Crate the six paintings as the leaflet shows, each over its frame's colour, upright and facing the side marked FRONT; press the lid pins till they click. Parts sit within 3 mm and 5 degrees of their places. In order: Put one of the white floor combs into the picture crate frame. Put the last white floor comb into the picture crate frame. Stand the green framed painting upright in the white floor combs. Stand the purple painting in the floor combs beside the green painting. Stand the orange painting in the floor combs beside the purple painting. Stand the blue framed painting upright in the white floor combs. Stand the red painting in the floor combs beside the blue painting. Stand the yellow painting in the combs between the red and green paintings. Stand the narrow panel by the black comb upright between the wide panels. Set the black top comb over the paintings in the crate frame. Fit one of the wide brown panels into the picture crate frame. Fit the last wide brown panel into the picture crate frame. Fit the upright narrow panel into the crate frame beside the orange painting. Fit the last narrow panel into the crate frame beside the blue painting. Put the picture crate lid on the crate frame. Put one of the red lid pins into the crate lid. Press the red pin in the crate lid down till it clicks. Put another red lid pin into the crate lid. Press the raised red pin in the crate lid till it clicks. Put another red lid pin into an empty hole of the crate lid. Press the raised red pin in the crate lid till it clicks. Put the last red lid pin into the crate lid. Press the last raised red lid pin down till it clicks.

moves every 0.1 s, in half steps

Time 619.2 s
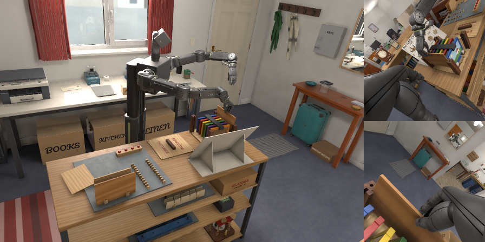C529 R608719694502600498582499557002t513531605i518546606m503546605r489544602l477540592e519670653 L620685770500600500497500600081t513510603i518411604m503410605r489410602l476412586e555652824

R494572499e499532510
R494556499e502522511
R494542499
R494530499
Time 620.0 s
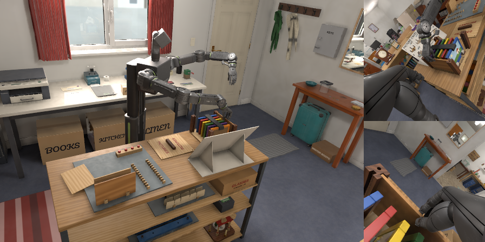C529 R608732694502600498582499557002t513532605i518546606m503546605r489544602l477540592e520676654 L620684770500600500497500600081t513510603i518411604m503410605r489410602l476412586e555652824

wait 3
Rt500509497i500494498r500499499
Rt500503499i500498499m500499500r500499500
Rt500499500i500501500m500501500r500501500
Rt500499500i499501500m500502500r500501500l500502500
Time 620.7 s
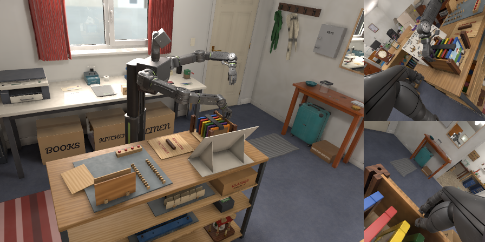C529 R608732694502600498582499557004t513530605i518547606m503546605r489545602l477540592e520676654 L620684770500600500497500600081t513510603i518411604m503410605r489410602l476412586e555652824

Rt500498500i500502500m500503500r500502500l500503500
Rt500498500i500502500m500503500r500503500l500504500
Rt500495499i500506499m500505500r500507500l500506500
Rt500497499i500505499m500503500l499509500
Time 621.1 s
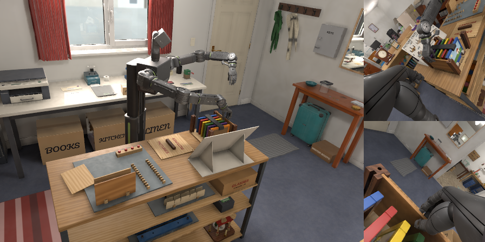C529 R608732694502600498582499557011t513527605i518551606m503551605r489550602l477545592e520676654 L620684770500600500497500600081t513510603i518411604m503410605r489410602l476412586e555652824

Ri500503499r500504500
Rt499500500l500506500
R496498498i500499500m501500500l500504500
R496488498t500501500
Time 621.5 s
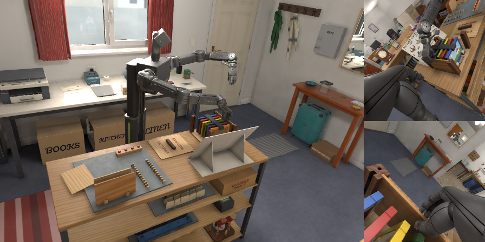C529 R608732694502600498582499557013t512526605i518552605m503552605r489552602l477553592e520676654 L620684770500600500497500600081t513510603i518411604m503410605r489410602l476412586e555652824

R496476498t500501500
R497456499
R496442501t500497500i500503500m500503500r500503500l500503500
R496434501t500492500i500509500m500509500r500509500l500509500
